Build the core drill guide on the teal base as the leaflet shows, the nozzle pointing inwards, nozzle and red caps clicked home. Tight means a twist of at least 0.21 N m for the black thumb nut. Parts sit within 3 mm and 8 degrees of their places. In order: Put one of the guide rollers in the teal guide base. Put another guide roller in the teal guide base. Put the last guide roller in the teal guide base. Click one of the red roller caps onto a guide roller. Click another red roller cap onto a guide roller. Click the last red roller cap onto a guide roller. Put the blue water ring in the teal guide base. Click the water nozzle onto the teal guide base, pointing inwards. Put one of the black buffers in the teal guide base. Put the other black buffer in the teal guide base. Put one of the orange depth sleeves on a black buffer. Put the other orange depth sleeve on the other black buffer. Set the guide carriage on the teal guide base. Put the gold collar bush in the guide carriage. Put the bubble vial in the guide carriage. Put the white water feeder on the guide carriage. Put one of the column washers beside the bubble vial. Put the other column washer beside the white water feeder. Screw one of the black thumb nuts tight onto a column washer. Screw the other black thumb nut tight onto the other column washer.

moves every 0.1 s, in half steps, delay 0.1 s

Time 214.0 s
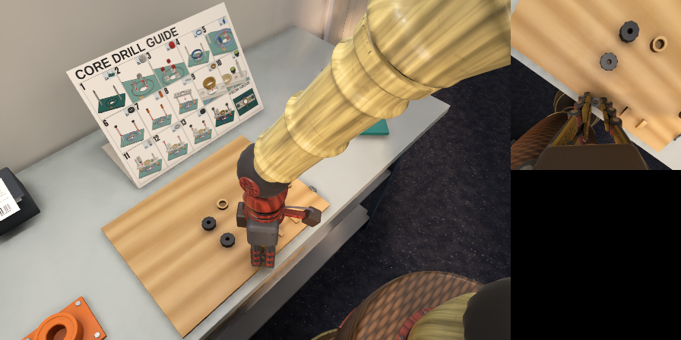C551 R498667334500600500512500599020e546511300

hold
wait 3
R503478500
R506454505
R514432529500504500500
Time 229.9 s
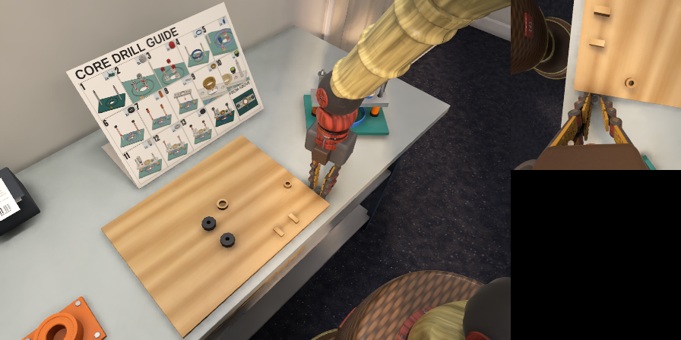C551 R533670379500600500418500557020e556515321

R503478500
R506452503
R518424519
R532412539
R544410558
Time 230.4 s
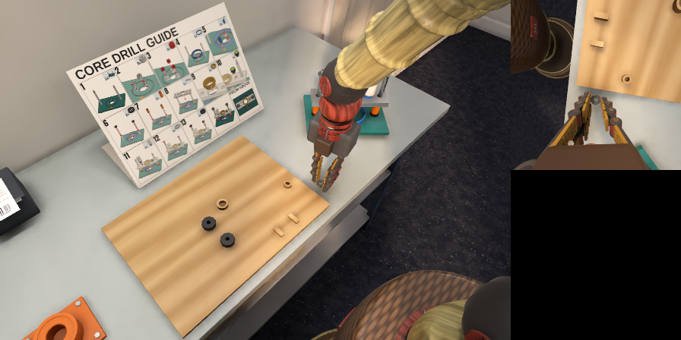C551 R536657383500600501418499557020e561511315

R552416568
R555422573499498499500
R557426576
R562430577501498499500
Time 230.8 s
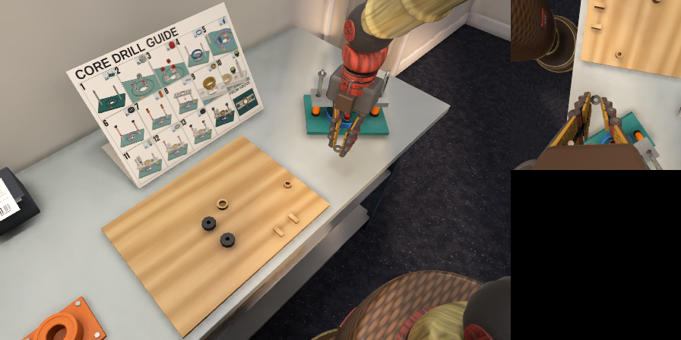C551 R547641398499600500418500557020e565508315

R562434577501498499500
R562438580501496499500
R563440582501496499500
R565444583501496499500
